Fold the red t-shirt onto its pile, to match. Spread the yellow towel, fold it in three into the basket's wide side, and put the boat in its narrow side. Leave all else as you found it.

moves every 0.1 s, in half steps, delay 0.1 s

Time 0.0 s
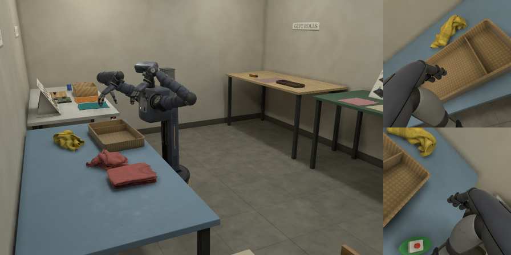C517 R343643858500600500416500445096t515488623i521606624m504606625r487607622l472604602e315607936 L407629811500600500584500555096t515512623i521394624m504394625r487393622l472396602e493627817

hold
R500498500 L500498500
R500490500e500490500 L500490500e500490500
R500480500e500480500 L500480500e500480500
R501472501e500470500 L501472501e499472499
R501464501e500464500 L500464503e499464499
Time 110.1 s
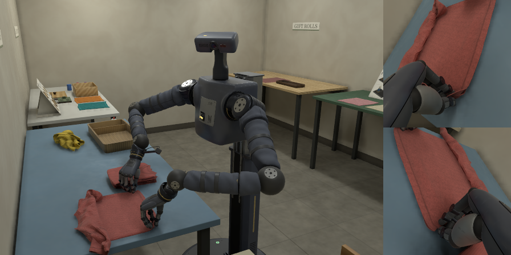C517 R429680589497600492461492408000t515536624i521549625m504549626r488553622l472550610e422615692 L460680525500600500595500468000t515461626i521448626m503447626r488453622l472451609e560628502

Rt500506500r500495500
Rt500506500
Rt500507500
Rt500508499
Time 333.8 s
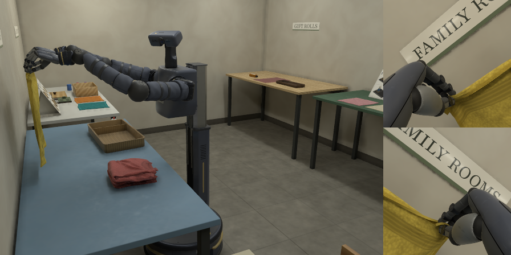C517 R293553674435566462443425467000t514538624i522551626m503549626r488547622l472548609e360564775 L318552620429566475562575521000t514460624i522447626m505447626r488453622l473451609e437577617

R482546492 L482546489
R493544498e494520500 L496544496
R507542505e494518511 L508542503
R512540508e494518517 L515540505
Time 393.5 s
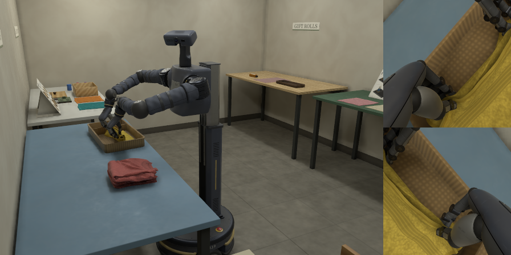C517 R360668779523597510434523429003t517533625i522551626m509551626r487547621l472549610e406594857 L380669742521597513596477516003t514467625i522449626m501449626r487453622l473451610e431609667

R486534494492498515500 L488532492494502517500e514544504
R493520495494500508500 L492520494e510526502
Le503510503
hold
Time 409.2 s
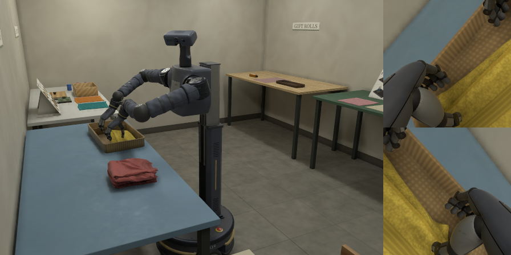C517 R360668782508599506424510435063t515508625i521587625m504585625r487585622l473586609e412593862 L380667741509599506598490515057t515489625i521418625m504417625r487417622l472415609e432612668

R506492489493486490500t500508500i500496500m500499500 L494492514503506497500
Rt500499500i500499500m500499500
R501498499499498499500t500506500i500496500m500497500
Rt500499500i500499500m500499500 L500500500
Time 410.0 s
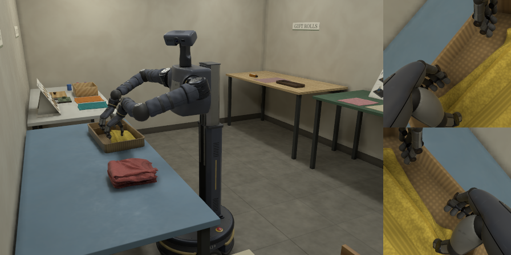C517 R360667781512599504430512430051t515514625i521580625m504580625r487581622l473584609e412593862 L379666743511599507599489513056t515489625i521418625m504418625r487417622l472415609e432611669

R484504503504496502500t500502500i500498500m500499500r500495500l500495500
R483502502504496502500t501514498i500492499m500495499r500493500l500494500
R481502503504494499500t500504500i500495500m500495500r500495500l500496500
R483504505504494499500t500504500i500496500m500495500r500495500l500496500
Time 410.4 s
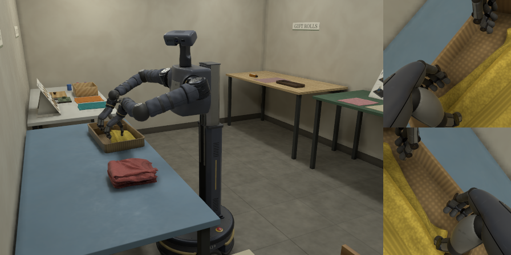C517 R356667782512599508433514428037t516523624i521574625m504577625r487575622l473577609e410593860 L379666743511599507599489513056t515489625i521418625m504418625r487417622l472415609e432611669

R483504505504496502500t499500501i500497501m500496501r500496500l500495500
R483504505504496502500t500503500i500496500m500495500r500495500e489498491
R483504505504494502500t500504500i500496500m500495500r500495500l500495500e488496489 Le501506501
R484504503504494502500t500504500i500495500m500495500
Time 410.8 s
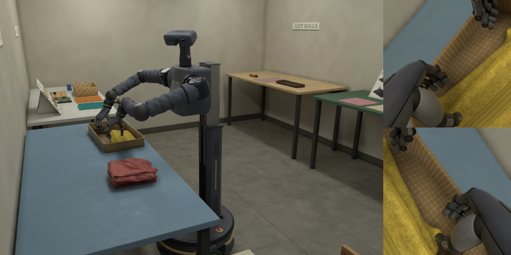C517 R352668783511599511435516425032t515524624i521571625m504571625r487570622l473572609e407593858 L379666743511599507599489513056t515489625i521418625m504418625r487417622l472415609e432612669

R487512504t500509498i500495499m500498499
R494522503t499500500i500499500m500499500
R501530504501500499500t500505499i500497500m500498500
R501532504t500497501i500502501m500500501
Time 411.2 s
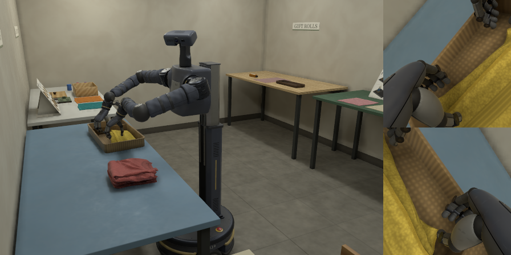C517 R351673784511599513436517425025t515528624i521567625m504569625r487568622l473570609e406595857 L379666743511599507599489513056t515489625i521418625m504418625r487417622l472415609e432612669

R500526503i500500501m500499500
R501518501i500501500
R504514502
R504514502
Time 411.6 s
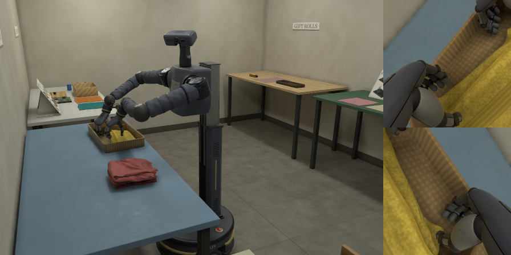C517 R351677785511599513436517425026t515527624i521567625m504568625r487568622l473570609e405596856 L379666743511599507599489513056t515489625i521418625m504418625r487417622l472415609e432612669

R503510503
hold
hold
Rt500505500i500496500m500495500r500495500l500495500
hold
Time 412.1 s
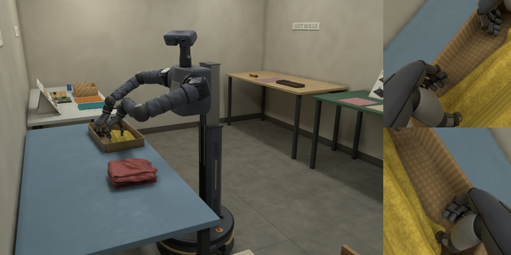C517 R351678785511599513436517425026t515527624i521567625m504568625r487568622l473570609e406596856 L379666743511599507599489513056t515489625i521418625m504418625r487417622l472415609e432612669

Rt500505500i500495500m500495500r500495500l500495500
Rt500505500i500495500m500495500r500495500l500495500
Rt500505500i500495500m500495500r500495500l500495500
Rt500505500i500495500m500495500r500495500l500495500
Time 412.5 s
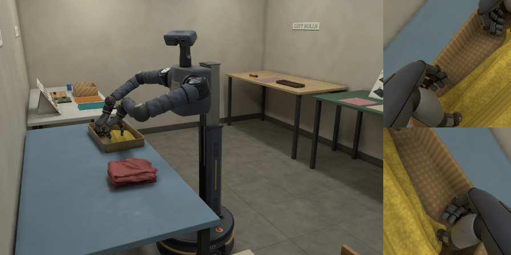C517 R351678785511599513436517425014t515532625i521561625m504561625r487561622l472564609e406596856 L379666743511599507599489513056t515489625i521418625m504418625r487417622l472415609e432612669

Rt500506500i500495500m500495500r500494500l500495500
Rt500506500i500495500m500495500r500494500l500495500
Rt500507499i500495500m500495500r500494500l500495500
Rt500508499i500494500m500494500r500494500l500494500
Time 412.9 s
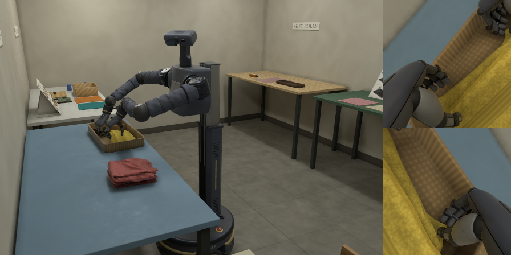C517 R351678785511599513436517425006t515535626i521556626m504556626r487554622l472557609e406596856 L379666743511599507599489513056t515489625i521418625m504418625r487417622l472415609e432612669

Rt500503499i500494500m500493500r500494500l500494500
Ri500493499m500493499l500494500
Rt501515495i499492497m501494497
Rt503531488i499486494m501492495
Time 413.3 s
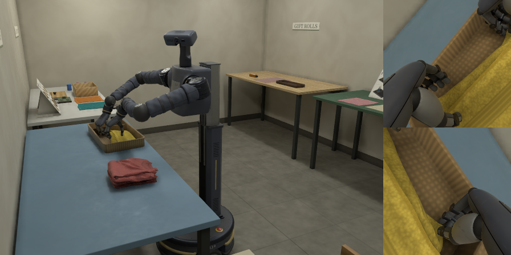C517 R351678785511599513436517425002t515535626i521551626m503551627r487548622l472550610e406596856 L379666743511599507599489513056t515489625i521418625m504418625r487417622l472415609e432612669

Rt505543479i498480490m501489493
Rt505539478i498479489m501490494
Rt506534480
hold
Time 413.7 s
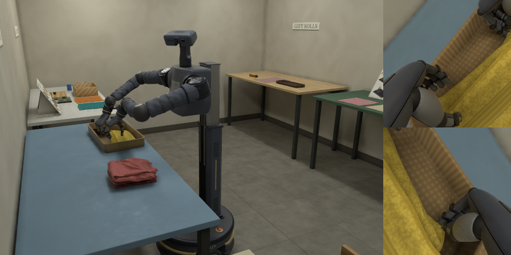C517 R351678785511599513436517425000t513549622i522550625m503549625r487547622l472549609e406596856 L379666743511599507599489513056t515489625i521418625m504418625r487417622l472415609e432612669

hold
R496492498
R490486498
R487482495
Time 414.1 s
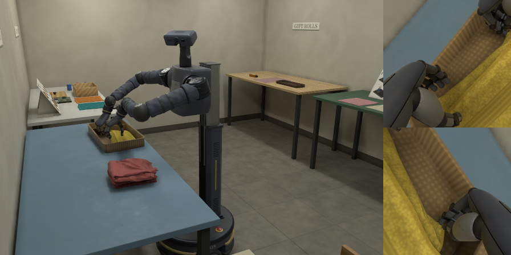C517 R351677785511599513436517425000t514549622i522551626m505549625r487547622l472549609e405596856 L379666743511599507599489513056t515489625i521418625m504418625r487417622l472415609e432612669

R489482497
R489480499
R489478502
R490478504499498501500
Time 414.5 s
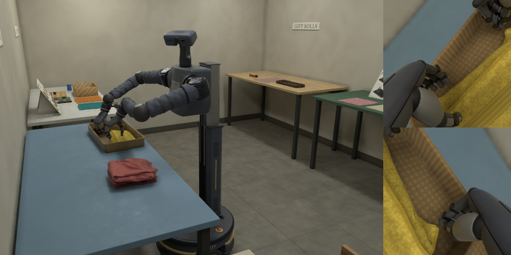C517 R348673784511599513436517425000t514549622i522551626m505549625r487547622l472549609e405595856 L379666743511599507599489513056t515489625i521418625m504418625r487417622l472415609e432612669

R490480504t504519491i498486494m500494497r500503500l500504500
R489480502500500500500t503516492i499487495m500495498
R489480502t502510494i499490496m499497498
R489480502t501503498i499494498m499499500
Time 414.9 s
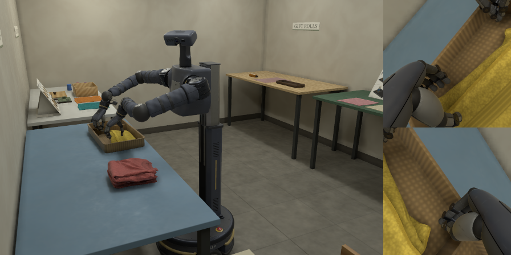C517 R346669785510599513437516424000t514549622i524551626m504549625r487550622l472552609e405594856 L379666743511599507599489513056t515489625i521418625m504418625r487417622l472415609e432612669

R490480504t500499499i498498499m499500500
R496488501t500498500i499499500m500501501
R500496500m500501500
Rt500499500
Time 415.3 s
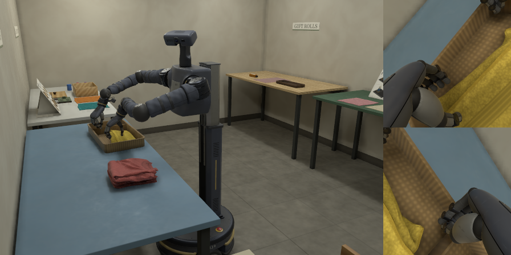C517 R344666786510599513437516424000t514546622i523552626m503549625r487550622l472553609e405594856 L379666743511599507599489513056t515489625i521418625m504418625r487417622l472415609e432612669

hold
R501502499500498500500 L503500503r500501500l500501500
R506506500499488501500 L506500519500502503500t500499500m500501500
R511510501494478503500m500501501 L512502537498502507500t499500500m500501500l500501500
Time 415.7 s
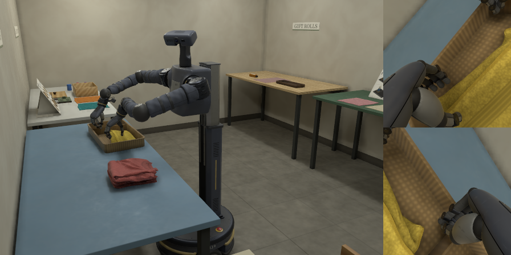C517 R345666786509599513440516422000t514545622i522552626m503549625r487550622l472553609e405594856 L379666745510599507599489512056t515489625i521418625m504418625r487418622l472416609e432612670

R514512501493472504500i500499500 L515502546497504508500t500494500i500503500m500502500e497518535
R516510499493470504500 L515502549498504507500t500498500i500502500r500502500l500501500e501528540
R516510499493470504500 L513502547498504507500t501492500i500504500m500502500e499522541
R516512499493472504500 L513502545498504507500t500501500i500501500m500501500l500502500e498514540
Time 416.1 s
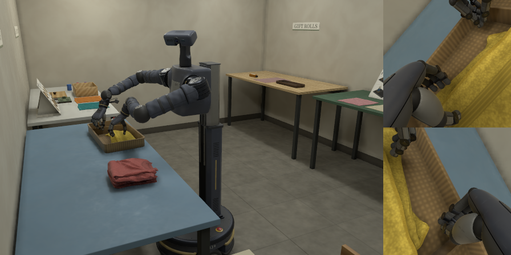C517 R348669785504600509458510410000t514544622i523551626m503550626r487550622l472553609e407594857 L382667755504600505599495509050t515485625i521420625m504420625r487419622l472417609e431617678

R516512499494472503500 L513504545497504508500t500501500m500501500e501520540
R514514501494472503500 L515506543e507528540
R510516502496482501500 L511514530498502504500e508526530
R507520502m500501500 L505524517e515530519
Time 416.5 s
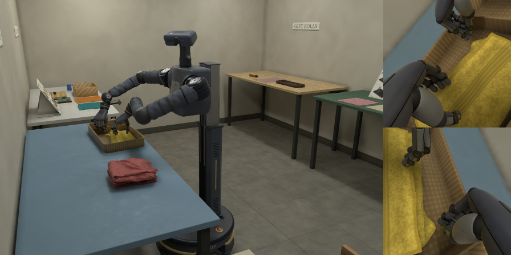C517 R350672786501600505475505403000t514544622i523551626m503550626r487550622l472553609e407595858 L385669764500600503600500507050t515486625i521421625m504420625r487420622l472418609e432622686

R506524500 L504530510e519538515
R506522500t500500499 L505530509
R504522502 L505530509
R504520502t500501500i500499500m500499500r500497500l500498500 L504528510e514524512
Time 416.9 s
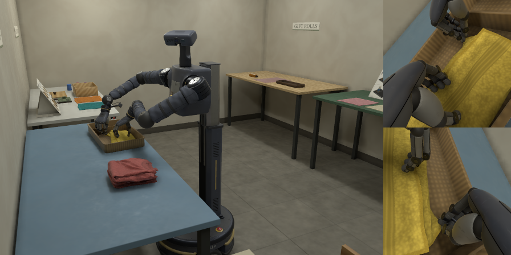C517 R351677786501600505475505403000t513544622i523551626m503551626r487550622l472553609e407597857 L385675766500600503600500507050t515486625i521421625m504420625r487420622l472418609e435628689

R503512500t502514495i499492497m501495498l500496500 L503520506
R500506500t504528487i498484492m501491495
R494504500t506534481i497480490m501489494
R489502502 Lm500501500r501501499
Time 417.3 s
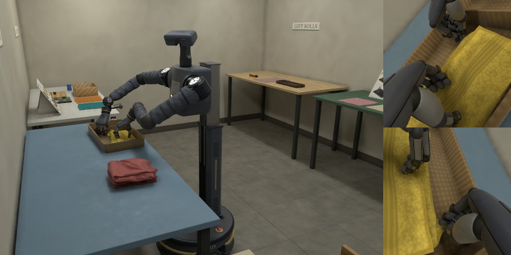C517 R351678786501600505475505403000t509548621i517549625m501551626r487547622l472549609e407597857 L385676767499600503600501507050t515486625i521421625m504420625r487420622l472418609e437630690

R484502503
R484502503
R486500502t509530483i499481490m504488493 Li499499501
R486500502
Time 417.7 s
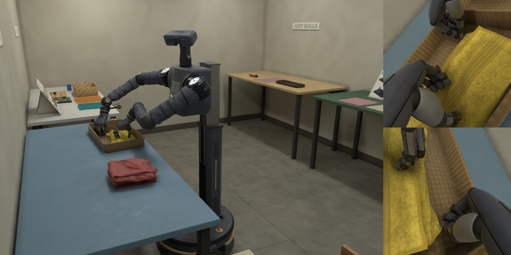C517 R348679786501600505475505403000t511550621i520548625m501551626r487547622l472549609e405598856 L385676767498600503600501507050t515486625i521421625m504420625r488420621l472418609e437630690

R486500502 Lt500499500
R486500502 Li500498500r500500501
R486500502t507529482i497482490
R486500502
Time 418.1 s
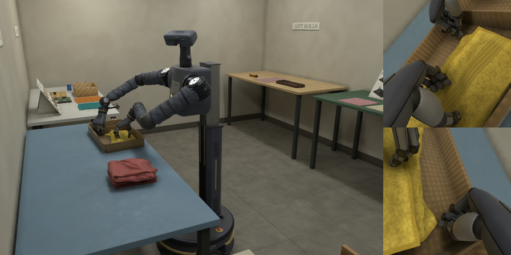C517 R345679787501600505475505403000t513551621i522547625m504553627r487547622l472549609e404599855 L385676767498600503600501507050t515486624i521421626m504420625r488420622l472418609e437630690

Lr499500500
hold
Ri497482491 Li500498500m501502501
Rt504510495i499494497m500493496r500503500l499504500
Rt503505498i500496499m500495498
Rt502500499i500499500m499496498l499504500 Lt501500499
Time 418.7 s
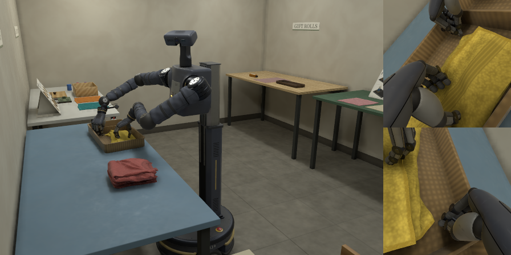C517 R345678787501600505475505403000t513550622i522549625m504553626r487549622l474549609e404599854 L386676767498600503600501507050t515485624i521421625m504420626r487420622l472418609e437630690

Rt501497500i500500501m500498499
Rt500494501i500501500m500499499 Lm500502500
Rt501496500 Lt501500500r501501500
Rt501499500i500501500m500499499 Lm500502499
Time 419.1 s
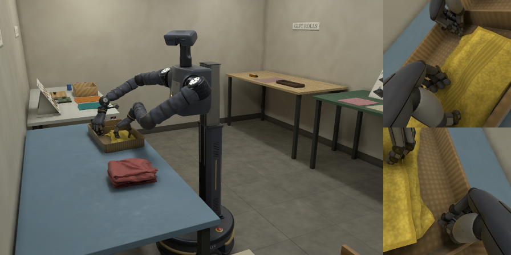C517 R345678787500600505475505403000t512546622i523549625m503552626r487550622l474551609e404599855 L386676767498600503600501507050t515486624i521421625m504420626r487420622l472418609e437630690

hold
Rt501500500i501502501m500499500 Lt501501501r500499500l500499500
R502490496500502497500t501498500i502504501m499500500r500501500l499503501 L500498494
R506472495502508496500t500496501i502505502m500501500r500502500 L499482490t500501501i500497500m500501500
R509458495503512497500t500486502i501512502m500510501r500510500l499509500 L498468486t500501500
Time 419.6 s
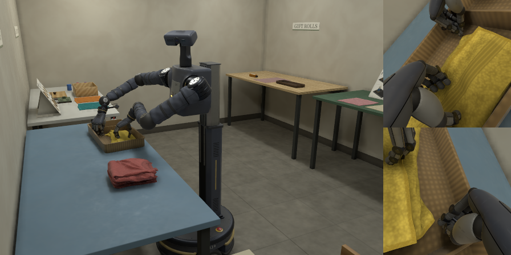C517 R345677787501600505473505404000t512546621i523549625m502552626r487551622l473553609e405598855 L386675767499600503600501507051t516486624i521420625m504421625r488420622l472418609e436629689

R513454494504512499500t500486502i502510502m500508501r500505500l499508500 L499460484m500499500
R517464492503516497500t501488501i501512502m501509500r500508500l499508500 L497468479502500496500t499500500i500501500
R520482490502524496500t501493501i499508500m501505499r500506500l500505500 L489486467502502493500m500498500
R523496490502528493500t501493501i499507499m501507499r500509500l500508500 L481496458503502492500
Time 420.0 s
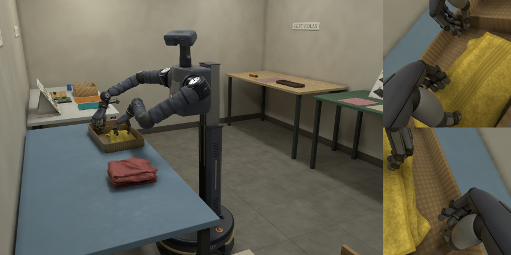C517 R348668786504600507462508408015t513532623i525562628m503561627r487559622l472562610e408594858 L385669762501600504600498507053t515487624i521418625m504421625r488419622l472418609e435627684

R523498490502530493500t501495501i498506499l500506500 L478498458503502492500e496484463
R524496491502530493500t501494501i498506499m500506500r500507500l500508500e505488506 L481498458502502490500e493476463
R526496490502530493500t501496500m500504500r500505500 L482500457502504490500e495476464
R525496488502528493500t501494500i499505499m500506500r500507500l500507500 L481498458505504490500e497478464
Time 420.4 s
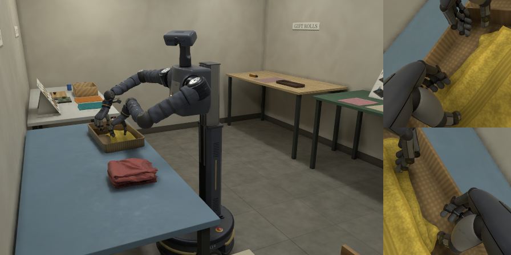C517 R353668784510599507443511419028t514525624i522569626m504568626r487568622l472570610e409592860 L381668753508599505599491505053t515487625i521419625m504419625r488419622l472418609e434623676

R526498490502528493500t501496500i499504499l500504500 L481498458505502490500e497478467
R526498490502530493500t501494500i499506499m500506499r500507500l500506500 L481500458502502490500e497478470
R524498491502530493500t501492500i499508499m500508499r500508500l500508500 L481498458502502490500e497476473
R519498494502522496500t500493500i500507500 L486498470502502493500e498480477
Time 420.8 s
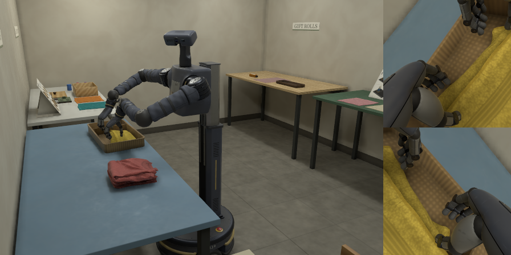C517 R359667781517598505427516433040t515519624i521575625m504575625r487575622l473577610e410592860 L377668744516598507599484502053t515487625i521419625m504419625r488419622l472418609e434618669

L494498487
hold
hold
L500502500t500501500i500499500m500499500r500498500l500498500
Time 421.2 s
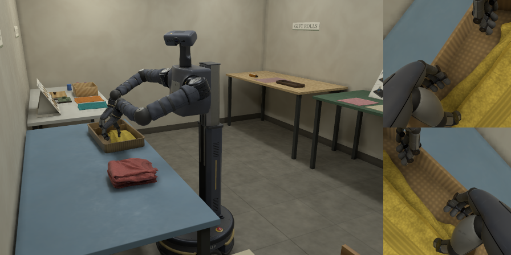C517 R361667781518598504423517439052t515514624i521580625m504580625r487580622l473583610e410592860 L375668741518598508598482502053t515487625i521419625m504419625r488419622l472418609e434617668

R501508499t500499500 L503510500500500503500t500502500m500498500
R504516499r500501500l500501500 L503520500500500508500t500503500i500497500m500497500r500497500l500497500
R506520500503500500500 L503524500500500508500
R506520500 L504524502500502508500r500498500
